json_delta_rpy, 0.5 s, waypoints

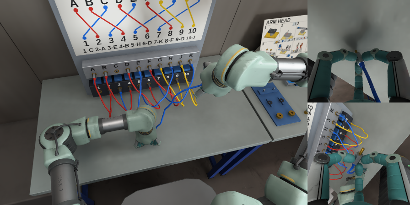R 448 -203 1210, 50 -14 -86, -87 1 -50, 14, tips 0 -17 132, 11 7 131, -11 7 132. L 440 -1 872, 5 -5 -100, 99 -10 6, 13, tips 0 16 132, 12 -7 132, -13 -7 133. Base. Camera 94 76 1698, 55 -16 -82, -23 -97 3

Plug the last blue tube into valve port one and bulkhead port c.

{"right": {"position": {"x": 0.4, "y": -0.1, "z": -0.1}, "rotation": {"roll": 0.4, "pitch": -0.2, "yaw": 0.4}, "grip": 0.01, "thumb": {"thumb_x": 0.0, "thumb_y": 7.0, "thumb_z": -4.8}, "index": {"index_x": -0.1, "index_y": -4.8, "index_z": -1.3}, "middle": {"middle_x": 0.9, "middle_y": -5.7, "middle_z": -3.3}}, "left": {"position": {"x": 0.9, "y": 4.2, "z": 26.7}, "grip": 0.00, "thumb": {"thumb_x": 0.0, "thumb_y": -8.6, "thumb_z": -6.4}, "index": {"index_x": -12.0, "index_y": 7.0, "index_z": -9.0}, "middle": {"middle_x": 12.0, "middle_y": 7.0, "middle_z": -9.0}}, "base": {"forward": 0.0, "left": 0.2, "turn_left": 0.0}}
